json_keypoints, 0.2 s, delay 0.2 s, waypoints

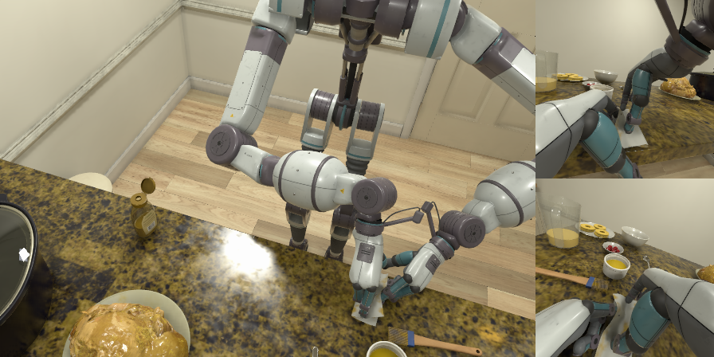R 646 209 937, 0 21 -98, 99 -11 -2, 48, tips 21 11 153, 21 105 155, 8 54 86. L 595 225 910, 21 -69 -69, -97 -6 -23, 81, tips 22 14 152, 22 -120 155, 9 -54 93. Camera 1209 113 1871, -65 -20 -73, -33 95 3
{"right": {"points": [646.3, 184.0, 1054.0, 612.7, 212.5, 937.4, 679.9, 205.0, 935.8], "thumb": [21.2, 11.4, 153.4], "index": [21.3, 105.0, 154.9], "middle": [8.4, 54.0, 86.3]}, "left": {"points": [569.6, 307.9, 993.1, 545.8, 221.6, 898.7, 643.6, 227.8, 922.1], "thumb": [21.7, 13.9, 151.8], "index": [21.9, -120.5, 155.4], "middle": [8.5, -54.2, 92.6]}}

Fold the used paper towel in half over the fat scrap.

{"right": {"points": [642.3, 179.4, 1047.3, 614.0, 203.5, 928.3, 680.3, 192.1, 929.3], "thumb": [21.4, 11.8, 153.5], "index": [21.5, 105.5, 154.9], "middle": [8.4, 54.0, 89.3]}, "left": {"points": [570.6, 306.4, 990.7, 546.1, 220.9, 896.0, 643.1, 227.0, 917.8], "thumb": [21.9, 13.4, 152.0], "index": [20.0, -118.9, 154.8], "middle": [8.5, -54.2, 92.7]}}
